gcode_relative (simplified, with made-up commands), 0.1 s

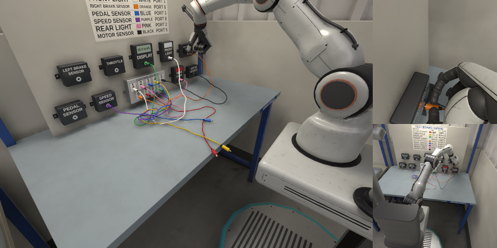R 840 -329 207, 46 18 -87, -4 -97 -23, 0, tips 25 53 154, 34 79 157, 9 64 89, -14 62 79, -31 59 72. Base. Camera 86 584 422, 57 -64 -52, -76 -65 -2

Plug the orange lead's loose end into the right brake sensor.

M100 (index) 0.4 -0.9 -2.1
